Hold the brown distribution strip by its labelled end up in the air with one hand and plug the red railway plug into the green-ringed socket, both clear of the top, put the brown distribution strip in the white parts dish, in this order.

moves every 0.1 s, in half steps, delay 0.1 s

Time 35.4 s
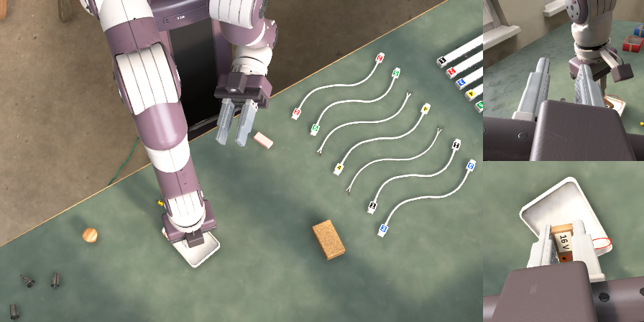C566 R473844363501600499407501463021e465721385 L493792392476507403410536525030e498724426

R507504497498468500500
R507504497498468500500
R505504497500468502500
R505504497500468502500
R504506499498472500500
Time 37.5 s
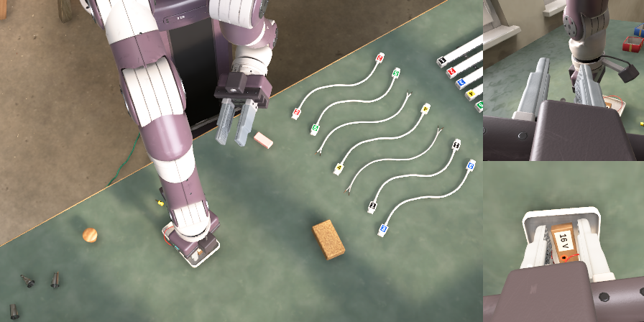C566 R475851361501600499433500426031e466729385 L493792392476507403410536525030e498724426

hold
R502492502
R502482502
R500470502
R500460502
R496448499
R489438496
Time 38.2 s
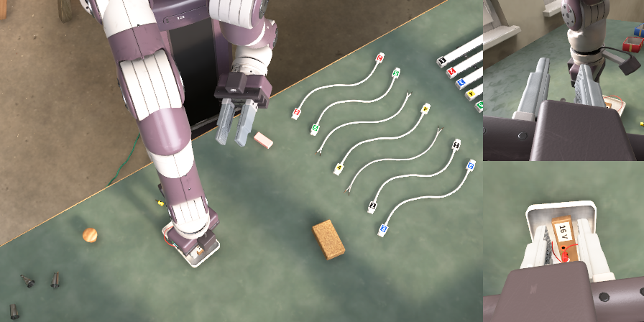C566 R475846361501600499433500426031e466723385 L493792392476507403410536525030e498724426

R481430493
R477426492
R477424490
R477428490
R483444493
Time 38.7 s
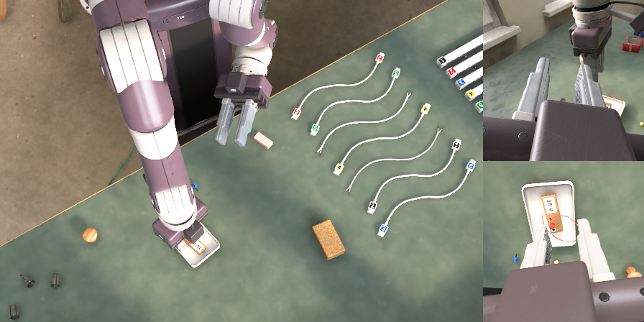C566 R470827358501600498433500426031e460706388 L493792392476507403410536525030e498725426

R490464498502500502500
R496482499
hold
hold
hold
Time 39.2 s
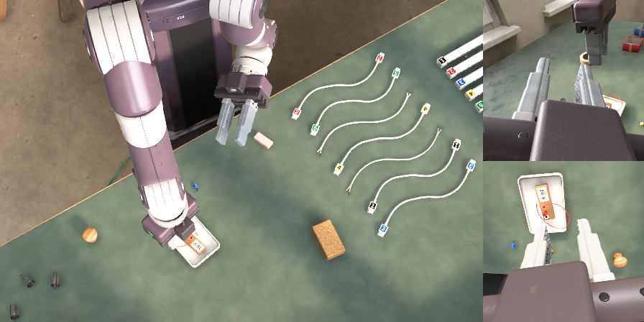C566 R468819357501600499433500425031e458700390 L493792392476507403410536525030e498724426

hold
hold
hold
hold
hold
